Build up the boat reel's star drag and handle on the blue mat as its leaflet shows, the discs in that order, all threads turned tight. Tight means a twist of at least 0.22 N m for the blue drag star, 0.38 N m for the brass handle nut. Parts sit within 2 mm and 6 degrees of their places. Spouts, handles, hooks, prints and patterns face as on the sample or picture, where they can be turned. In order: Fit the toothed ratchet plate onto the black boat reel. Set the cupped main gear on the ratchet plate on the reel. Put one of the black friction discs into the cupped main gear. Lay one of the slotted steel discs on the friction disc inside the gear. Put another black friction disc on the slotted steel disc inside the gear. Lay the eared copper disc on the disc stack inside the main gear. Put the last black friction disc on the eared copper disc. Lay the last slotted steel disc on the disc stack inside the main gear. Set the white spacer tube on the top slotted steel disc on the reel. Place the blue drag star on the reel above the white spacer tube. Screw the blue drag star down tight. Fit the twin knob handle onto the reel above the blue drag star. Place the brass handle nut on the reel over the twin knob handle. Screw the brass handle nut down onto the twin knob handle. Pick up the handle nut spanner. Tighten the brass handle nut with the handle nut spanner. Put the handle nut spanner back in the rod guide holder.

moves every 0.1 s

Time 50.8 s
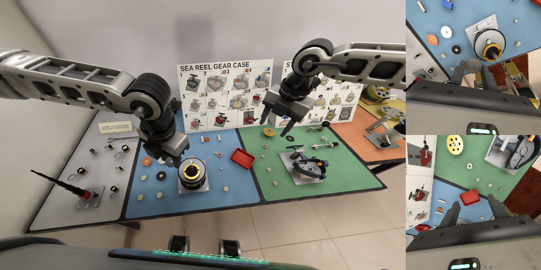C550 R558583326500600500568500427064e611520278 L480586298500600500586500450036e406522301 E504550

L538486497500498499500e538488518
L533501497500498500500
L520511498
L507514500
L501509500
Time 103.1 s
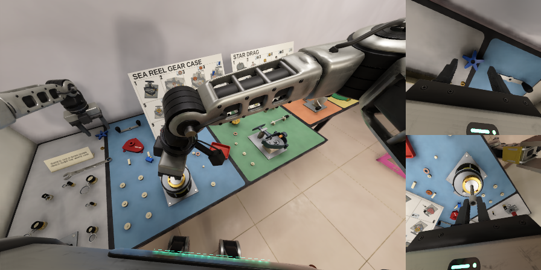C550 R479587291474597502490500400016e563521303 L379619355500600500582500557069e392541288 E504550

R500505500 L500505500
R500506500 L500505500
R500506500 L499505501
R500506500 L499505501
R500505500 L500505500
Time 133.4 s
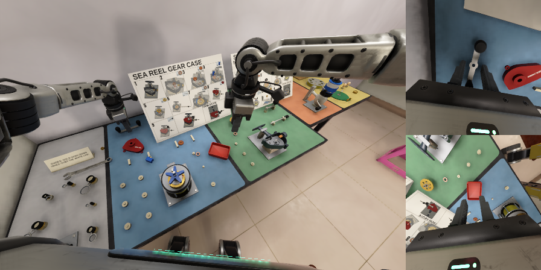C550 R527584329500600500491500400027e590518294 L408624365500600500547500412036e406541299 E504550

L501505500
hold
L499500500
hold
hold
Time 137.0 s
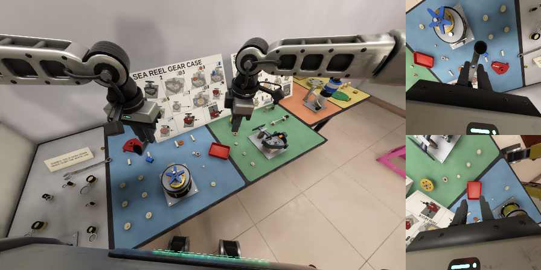C550 R527583329500600500491500400027e590518294 L459581313500600501402500518018e392514288 E504550

L526499474499532500500
L525500474499532500500
L525502473500532500500
L526504474500532499500e522496516
L524509475500531500500
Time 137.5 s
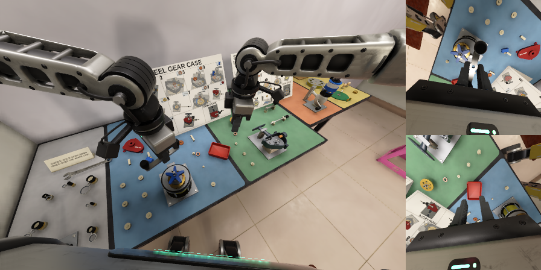C550 R527584329500600500491500400027e590518294 L473581298500600500431500572018e402512296 E504550

L521513478500528500500
L515516485499518500500
L507515492499509500500
L502509497
L501503500
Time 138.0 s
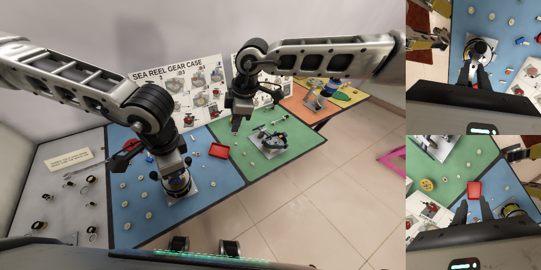C550 R527584329500600500491500400027e590518294 L480588291500600500456500590018e411515302 E504550

hold
hold
hold
L499501500499500502500
L499503501499501503500
L500504501499501502500
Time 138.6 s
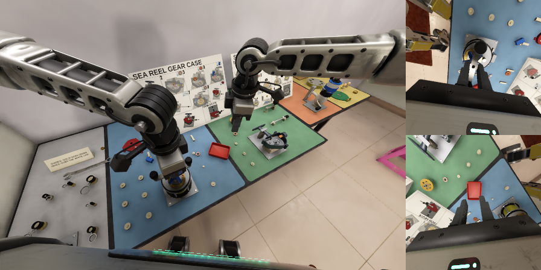C550 R527584329500600500491500400027e590518294 L480589291498600499456500590018e412516303 E504550

L500505500
L500505500
L499505500
L499505500
L499505500
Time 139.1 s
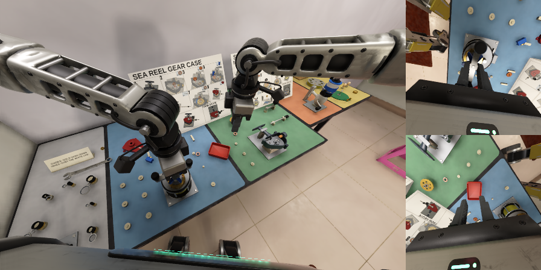C550 R527584329500600500491500400027e590518294 L480592291497600499456500590018e413517304 E504550

L499505500
L499504500
hold
hold
L499501500500500501512
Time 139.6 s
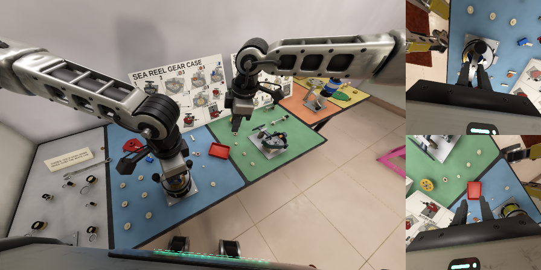C550 R527584329500600500491500400027e590518294 L480593292497600499456500590018e413518304 E504550

hold
L500499500
L500493500
L500485500
L498473501
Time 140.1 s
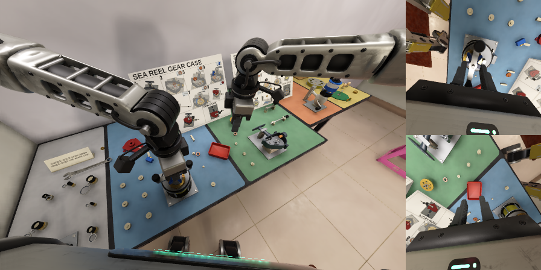C550 R527584329500600500491500400027e590518294 L480590292496600499456500590030e413516303 E504550

L493465503500499500500e487480489
L481466509500497500500e474482481
L469475515500495500500e464491474
L462492518500494499500
L459508520500493499500
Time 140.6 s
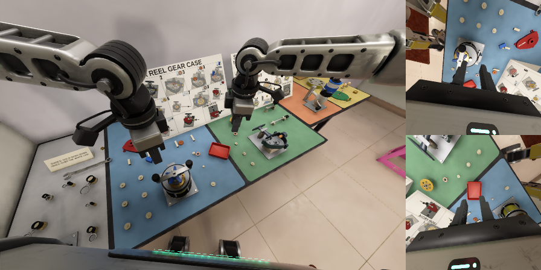C550 R527584329500600500491500400027e590518294 L467576297498600499450500587030e398511292 E504550

L458518520500493500500
L459522520500494501500
L460523519500494500500
L460522519501494500500
L459522519501494500500e484510476
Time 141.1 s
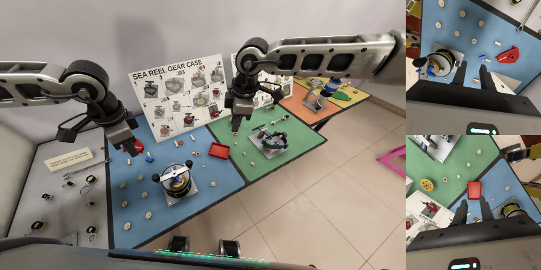C550 R527583329500600500491500400027e590518294 L445588308499600498440500580030e382521277 E504550

L459522520501493500500
L460522520501493500500
L460523519500494500500
L460522520501494500500
L460522520501494500500
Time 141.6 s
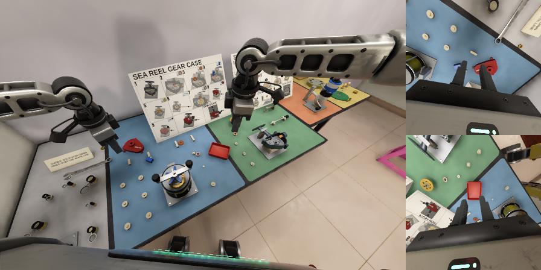C550 R527584329500600500491500400027e590518294 L422600319499600499431500572030e377526268 E504550

L460522519501494500500
L460522519501494500500
L460522520501493500500
L460522520500493500500
L463520518501494500500e504502511
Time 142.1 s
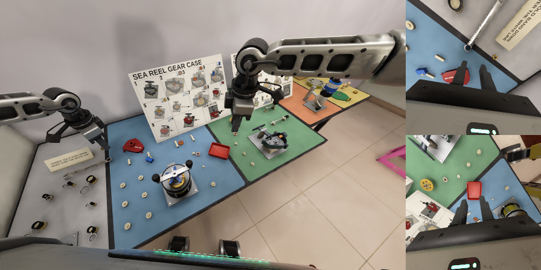C550 R527584329500600500491500400027e590518294 L400613330500600499422500563030e377529268 E504550

L467518516501495500500
L475513513501496500500
L484509508
L493503504
hold
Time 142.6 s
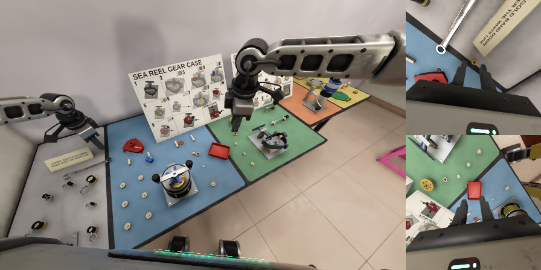C550 R527584329500600500491500400027e590518294 L388619336500600500419500558030e379531272 E504550

hold
L500500500
L500501500500499500496
L499505500500500500500
L499509501
L499511501500501500500
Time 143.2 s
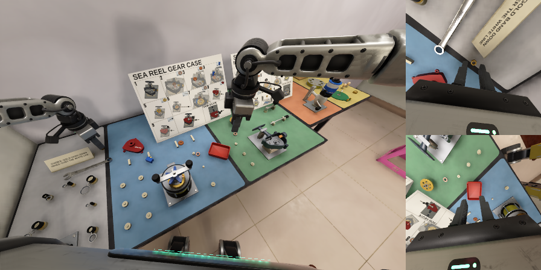C550 R527584329500600500491500400027e590518294 L388621336500600500419500558026e380531273 E504550

L500511500
L500510500
L500508500
L500505500
hold
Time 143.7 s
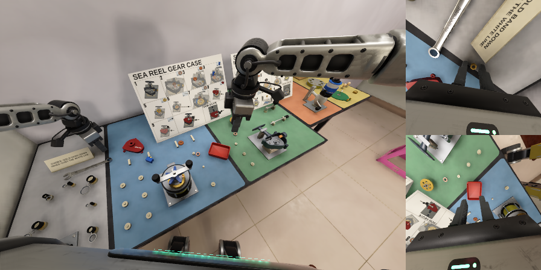C550 R527584329500600500491500400027e590518294 L388626336500600500419500559026e381533275 E504550

L500500500
hold
L500500500500500500474
hold
hold
hold
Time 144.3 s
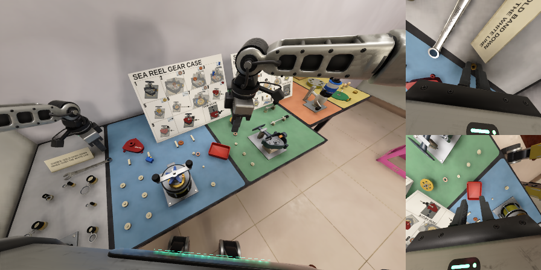C550 R527584329500600500491500400027e590518294 L388626336500600500419500559012e381533275 E504550

L500498500
L501492499
L504485498500499500500
L513475494500495500500
L524469489500492500500
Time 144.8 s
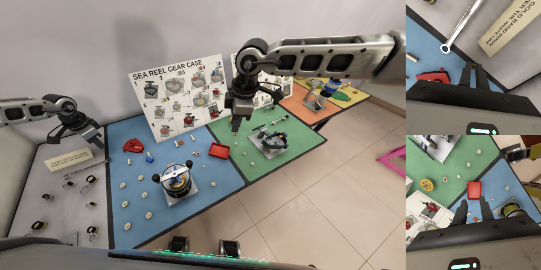C550 R527584329500600500491500400027e590518294 L392618334500600501416500555012e379531271 E504550

L533469484500489500500
L539473481499486500500
L542476479499485500500
L544479479499485500500
L544480478499485499500e501493501
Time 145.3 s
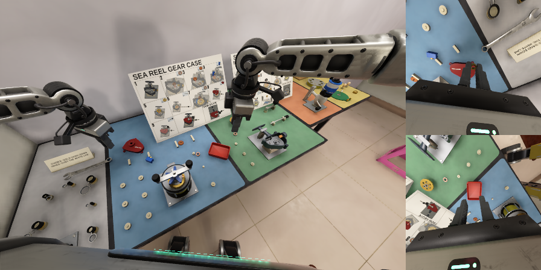C550 R527584329500600500491500400027e590518294 L414604323499600500405499532012e376528266 E504550

L545480479500485499500
L545480479500484500500
L545480478499484500500
L544480478499485499500e510491517
L544480479500485499500
